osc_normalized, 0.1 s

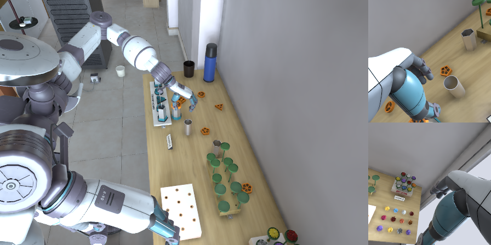R 407 -499 1447, 0 0 -100, 96 -27 0, 119, tips 21 -14 152, 30 130 154, 6 130 155. L 622 309 998, 0 0 -100, -99 15 0, 60, tips 22 -17 153, 34 -98 155, 9 -98 155. Base. Camera 473 -688 1931, 10 68 -72, 99 -15 0

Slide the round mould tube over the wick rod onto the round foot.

[0.000, 0.000, 0.000, 0.000, 0.000, 0.000, -1.00, 0.000, 0.000, 0.000, 0.000, 0.000, 0.000, 0.000, 0.000, 0.000, 0.026, -0.098, -0.051, -0.010, 0.007, -0.019, -0.02, 0.000, 0.000, 0.000, 0.000, 0.000, 0.000, 0.000, 0.000, 0.000, 0.000, 0.000, 0.000]
